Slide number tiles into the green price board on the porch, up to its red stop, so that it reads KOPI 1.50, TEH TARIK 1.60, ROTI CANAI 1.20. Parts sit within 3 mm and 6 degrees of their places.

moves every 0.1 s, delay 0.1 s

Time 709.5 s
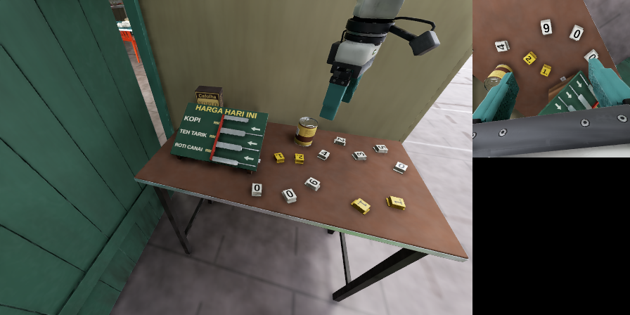C543 R555551346500600500434500425094e626506298 E451543

R511517492500485500460
R518528488500476500500
R526540484500468500461e521540478
R530547481500462500500e523535468
R532550479500458500500e521528462
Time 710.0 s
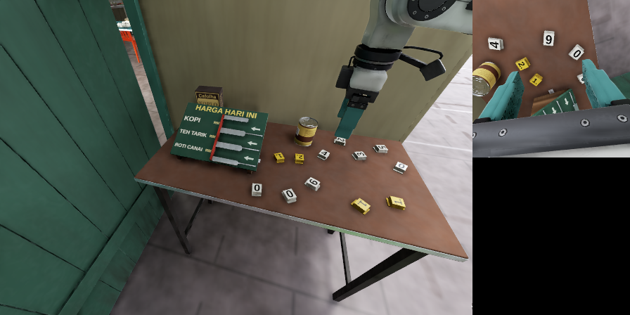C543 R563563341500600500463500407074e633518292 E451543

R532550479500457500500
R532552478500459500500
R532553479500462500500e512538456
R530551481500470499500e508529459
R526546483501479499500
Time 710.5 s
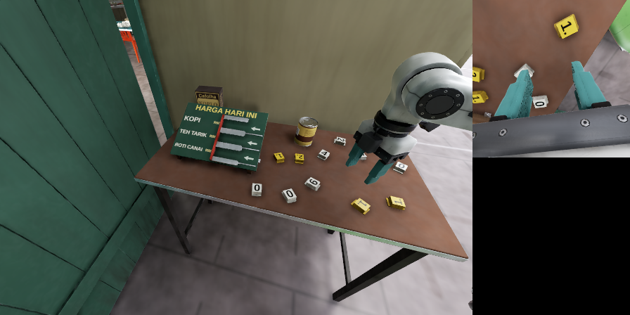C543 R580591330499600500537500407053e642538270 E451543

R518535488501488500500
R510523493500495500500
R505513498
R502506500
hold
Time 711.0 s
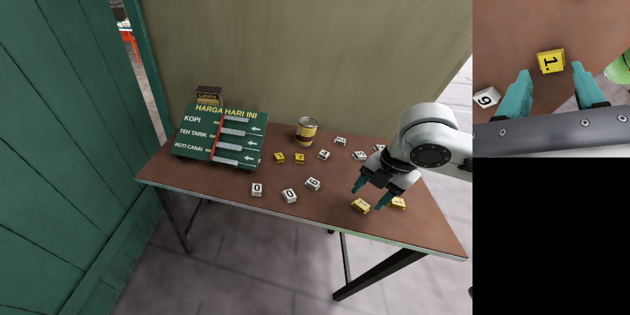C543 R589608324500600500556500417053e643548257 E451543

hold
hold
R499503499
R499507499
R500513500
R500518500500499500473
